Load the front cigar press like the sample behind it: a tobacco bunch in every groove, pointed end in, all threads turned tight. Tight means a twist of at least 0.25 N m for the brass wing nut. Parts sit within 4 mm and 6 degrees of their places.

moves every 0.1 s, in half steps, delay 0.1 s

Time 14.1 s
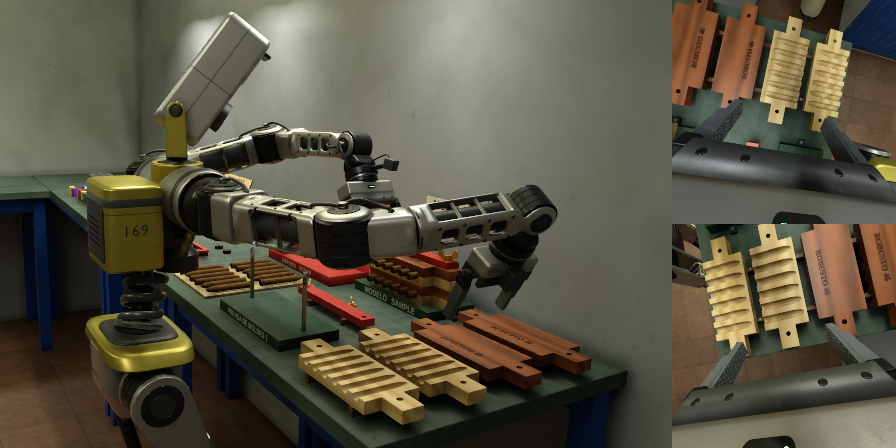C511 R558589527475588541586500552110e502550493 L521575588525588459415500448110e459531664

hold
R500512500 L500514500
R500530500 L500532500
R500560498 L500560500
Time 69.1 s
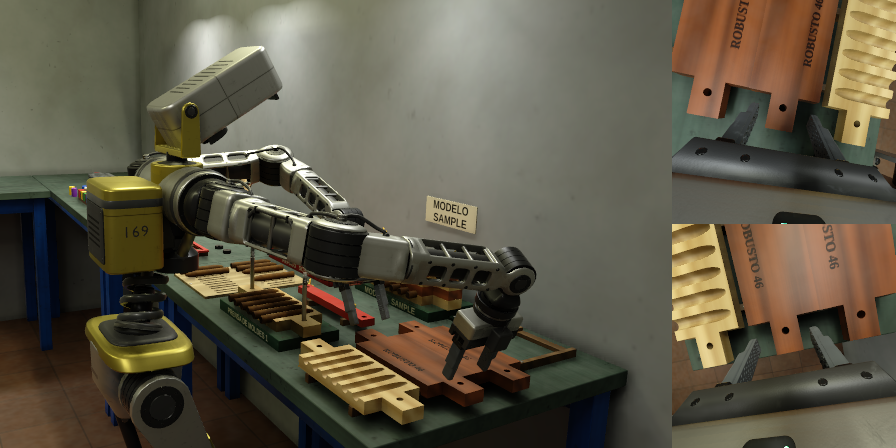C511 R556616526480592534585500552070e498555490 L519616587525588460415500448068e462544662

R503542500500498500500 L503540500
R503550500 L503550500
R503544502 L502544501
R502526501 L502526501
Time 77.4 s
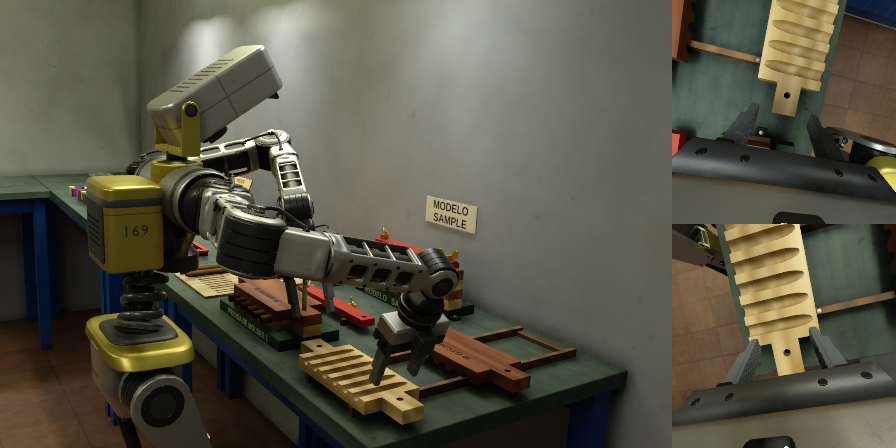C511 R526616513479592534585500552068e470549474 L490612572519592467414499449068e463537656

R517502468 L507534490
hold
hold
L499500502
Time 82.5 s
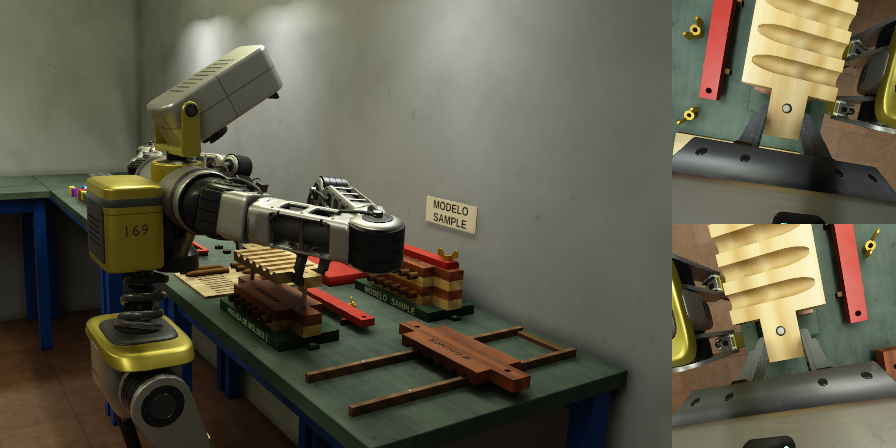C511 R485599597480592533585500552044e514557509 L448599658520592466414500448044e374549713

hold
hold
hold
R503512500 L500514503
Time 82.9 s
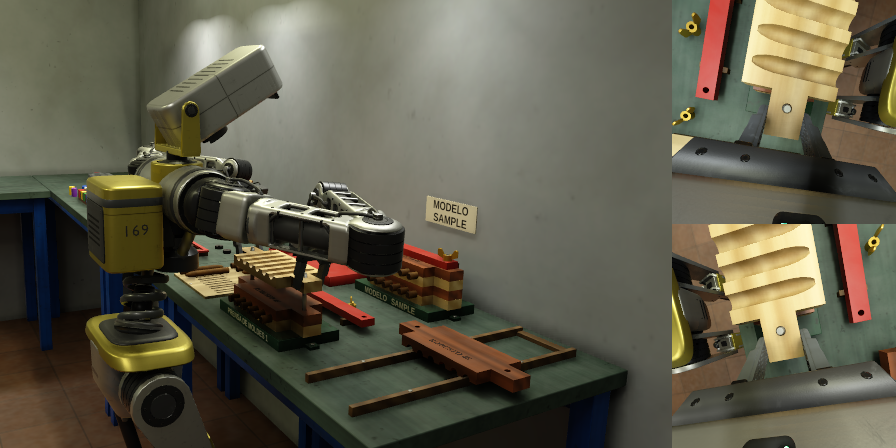C511 R485600597480592533585500552044e514557509 L447600658520592466414500448044e374550713

R503530500 L500530503
R503544500 L500542503
R503548500 L499548502
R501540498 L499540502
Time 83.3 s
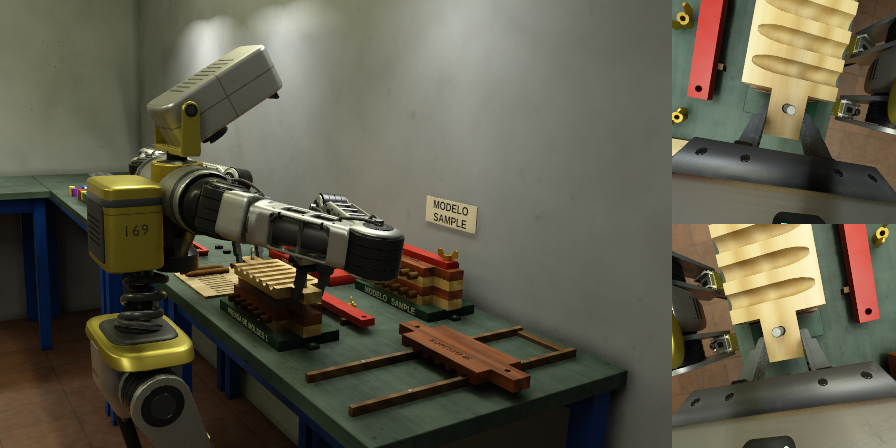C511 R485609597480592533585500552044e513561509 L448609658520592466414500448044e375552713

R501528498 L499526502
R503514500 L500512500
L502504501
hold
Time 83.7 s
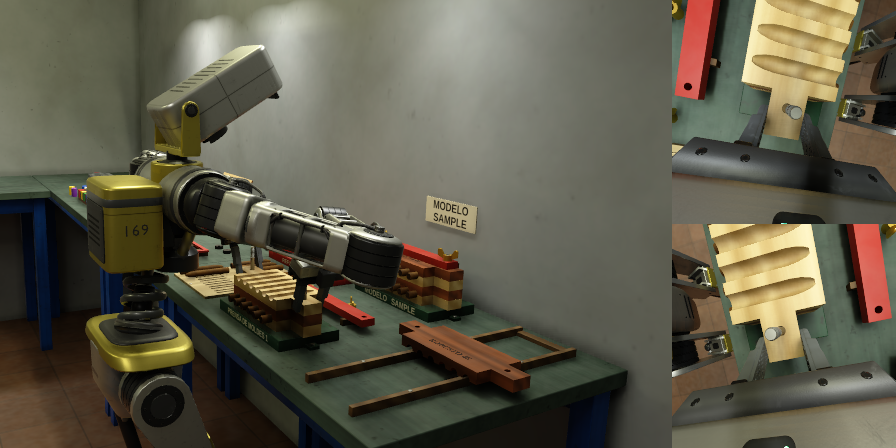C511 R485613597480592533585500552044e513562509 L448613658520592466415500448044e375553713

hold
R500502500500500500520 L499500502502500501520
hold
R500500500
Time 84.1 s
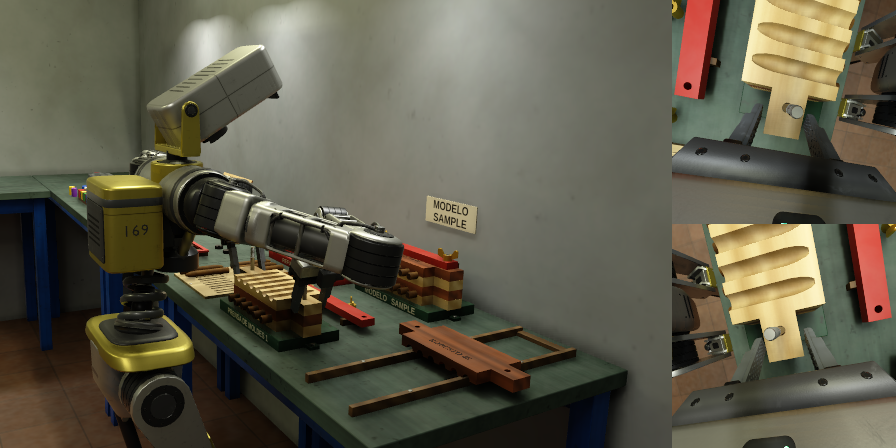C511 R485613597480592533585500552064e513562509 L447613659520592467415500448064e375553713

hold
R500498500 L501496498
R500486500 L501484498
R500472500e501496498 L502472501e500484500
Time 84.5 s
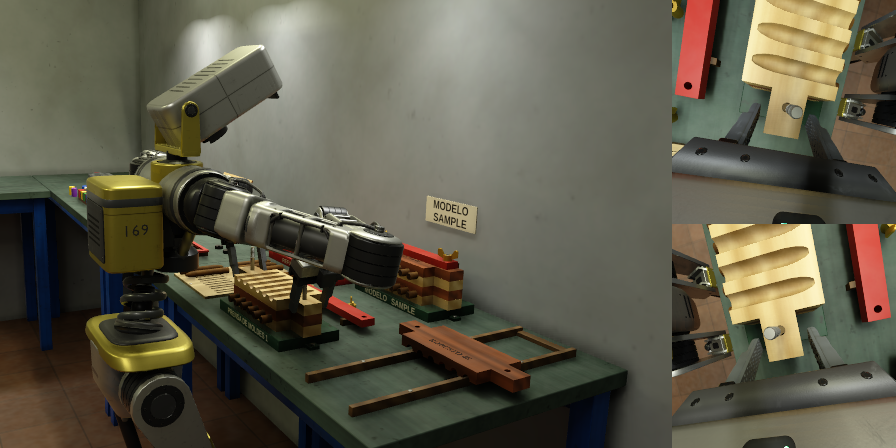C511 R485611597480592533585500552064e513562508 L447611658520592467414500448064e375553714

R503466495e500482497 L502468504500498500500
R514470488e494474484 L500470510500492500500
R536478469498500499500 L501476527502474501500
R559488446495500497504 L504486547504456505500
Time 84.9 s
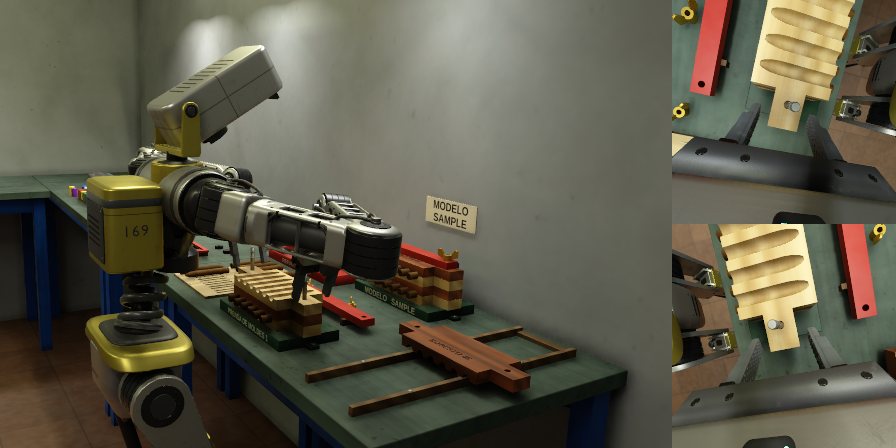C511 R491605592480593532585500552064e511557504 L448605663523593471423500437064e372551713

R577494427495500497500 L507494571507436507500
R590498419495500497500 L511500593507422507466
R598504419493500495500 L519506606506416509500
R601508424493500495500 L532512612505416511500
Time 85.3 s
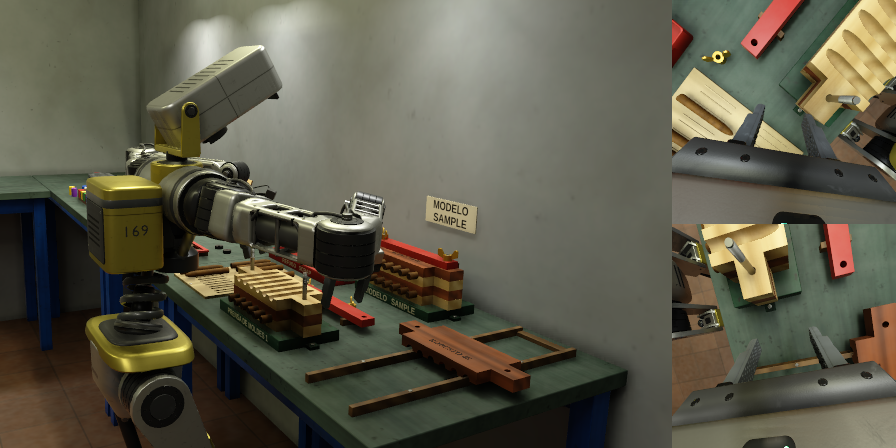C511 R508604576483594529586500552068e499554491 L450605681528595488464500407030e367551711

R606512432492500497500 L543516613502420511500
R609514437492500497500 L550518610500426510500e550490513
R610518443493498495500 L555524607500434507500
R611520446493498495500 L556528602500438507500
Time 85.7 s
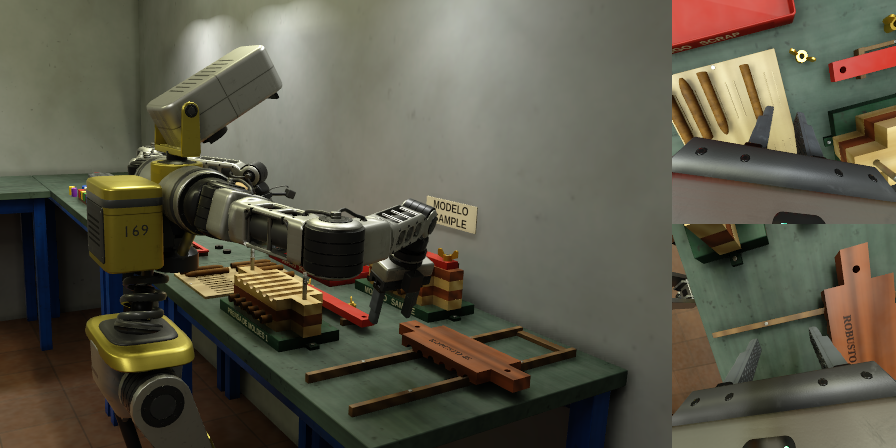C511 R532607562485596525585500552068e498554490 L461609705523597504520499402030e377550714

R613520450493500495500 L550542589500446507500
R616522452493500495500 L542550573499456504500
R617524455493500495500e543510547 L527546545499474502500
R615524458493500495500e544508555 L512534518500490500500
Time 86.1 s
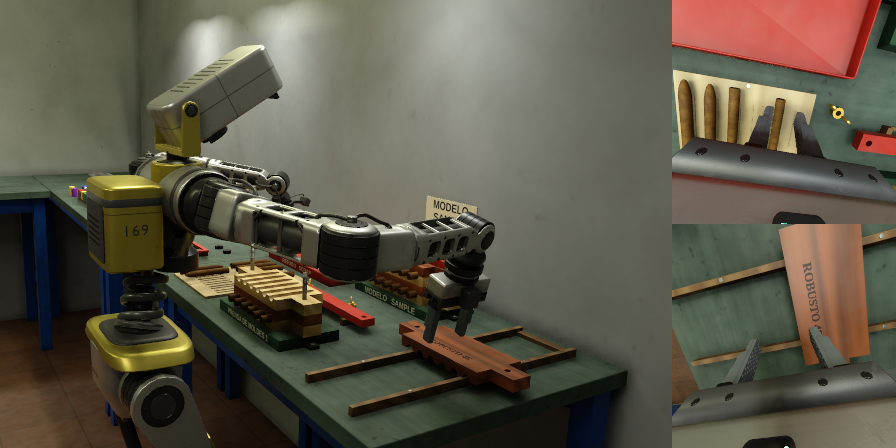C511 R557612550486597521585501552068e505556497 L470619721517598509551499414030e390552715

R610522462495500494500 L505518503
R599522466 L501508498500500500500
R573516475495500497500 L500502500
R545510488 L500500500
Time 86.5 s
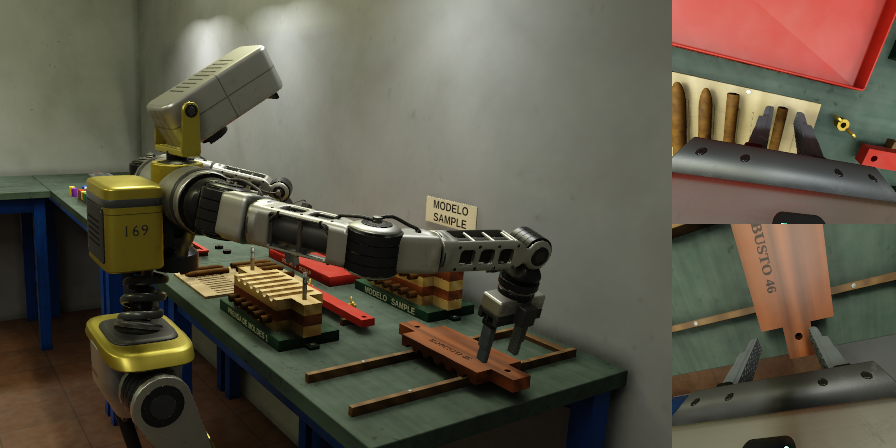C511 R578616542488598518585500552068e515558511 L470621722517598509552499414030e391553715

R522504496
hold
hold
hold
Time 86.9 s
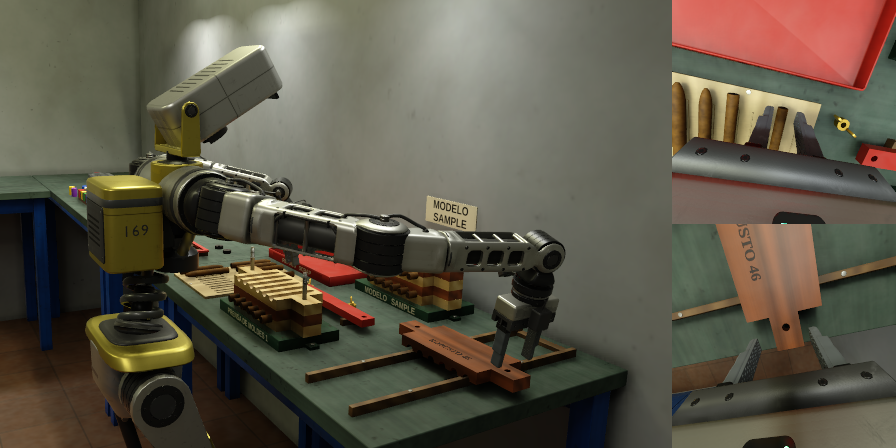C511 R580617541489598517585500552068e516559514 L470621722517598509552499414030e391553715

hold
L498518499
L495534497
L493542495
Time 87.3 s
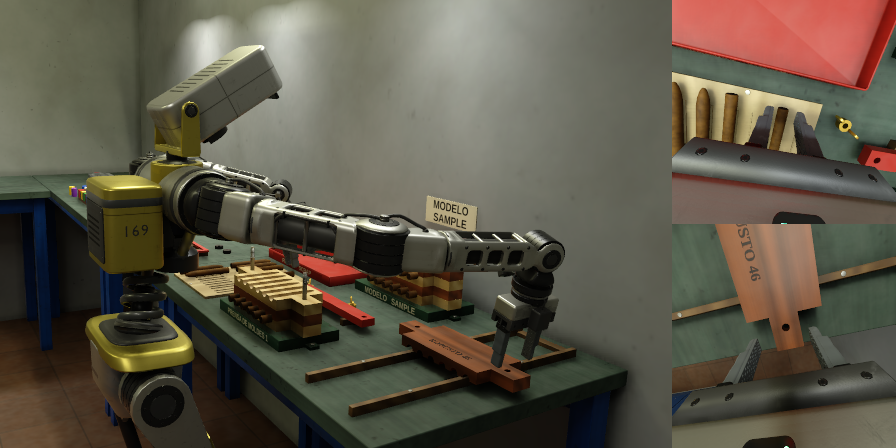C511 R580617541489598517585500552068e516559514 L470625721517598509552499414030e391554715

L495538497
L496522499
L498506499500500500485
L500500500
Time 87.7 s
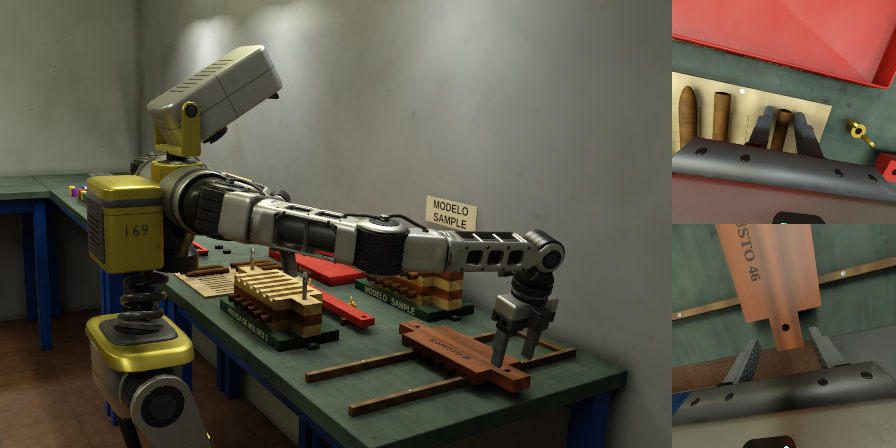C511 R580617541489598517585500552068e516559514 L469630721517598509552499414022e391556715

hold
hold
L500498500
L500482500
L500464497500502500500
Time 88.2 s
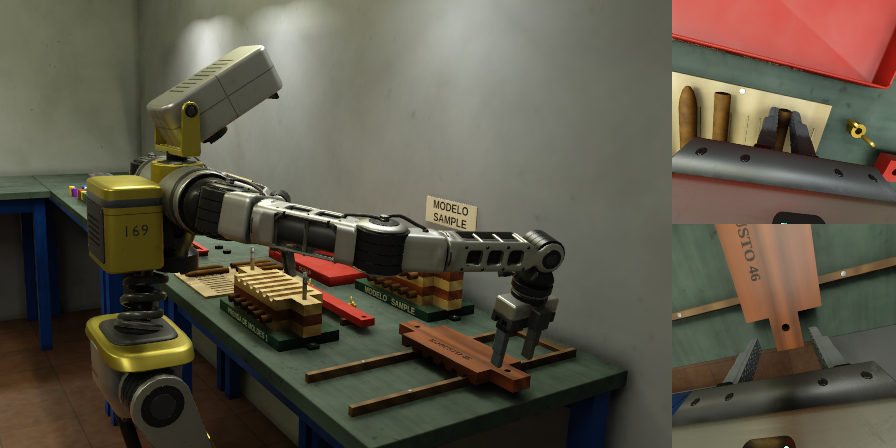C511 R580617541489598517585500552068e516559514 L469629721517598509552499414017e390555715

L501448481500514500500
L500440458500530500500e489476502
L498442423500556500500e490476498
L497450393502578501500e496482499
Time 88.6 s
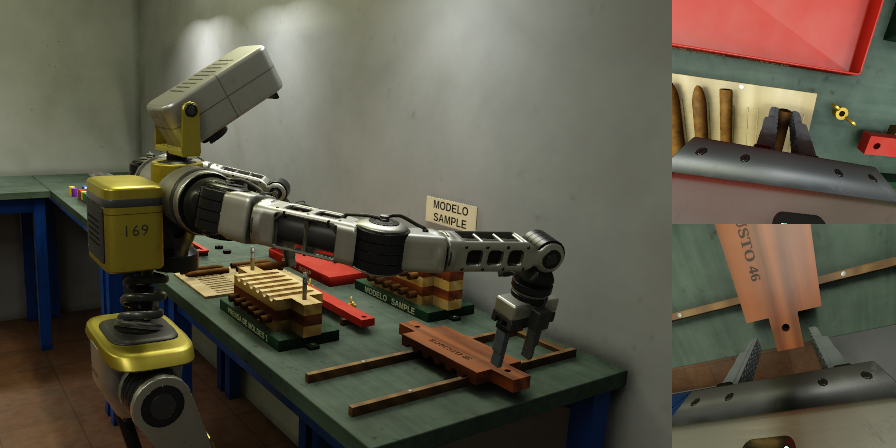C511 R580617541489598517585500552068e516559514 L469618714518598507536499407017e388551715

L497460378500590500500
L497468371499594502500
L495474367499596502500
L495476367500598500500
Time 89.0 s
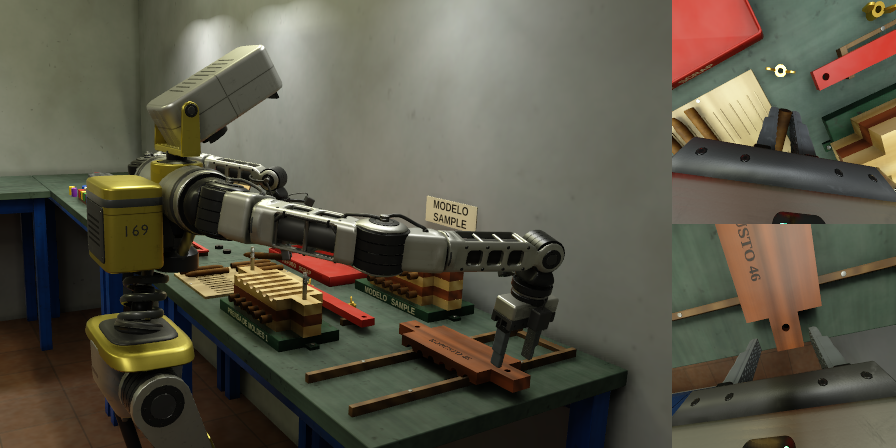C511 R580617541489598517585500552068e516559514 L468608683517598493460500408017e392549715

L494478369498598499500e565486494
L492482368499596502500e579484492
L492484368499596502500e595488483
L493486371499598502500e608490471
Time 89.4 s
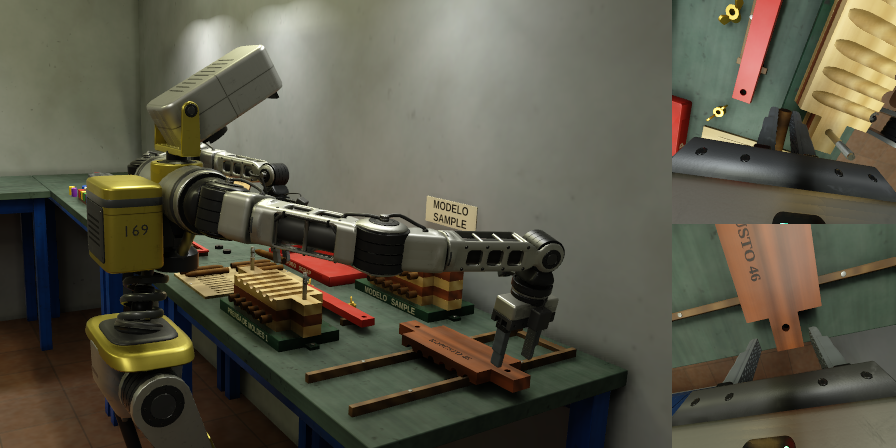C511 R580617541489598517585500552068e516559514 L466605658509598484412500452017e410546713

L491486372498598499500e612490458
L491488372498596499500e618492443
L491490372500596500500
L492494375499596502500
